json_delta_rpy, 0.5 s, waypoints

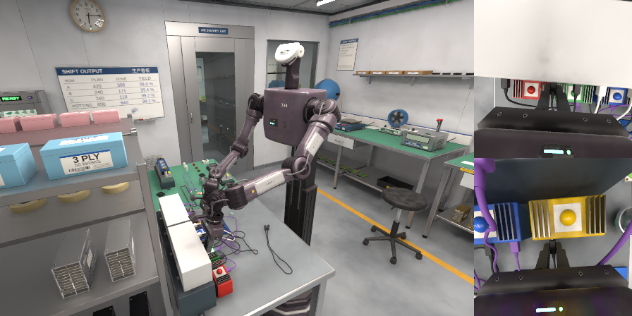R 540 -124 33, 25 -6 -97, -19 -98 1, 12. L 673 153 143, 25 -5 -97, -20 -98 0, 12. Base. Camera 997 784 790, -56 -74 -36, -79 61 -2

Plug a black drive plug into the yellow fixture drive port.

{"right": {"position": {"x": 14.8, "y": -3.5, "z": -0.2}, "rotation": {"roll": -0.1, "pitch": -1.3, "yaw": 0.0}, "grip": 0.00}, "left": {"position": {"x": 14.7, "y": -2.4, "z": 0.5}, "rotation": {"roll": -0.5, "pitch": -1.4, "yaw": -0.1}, "grip": 0.00}}
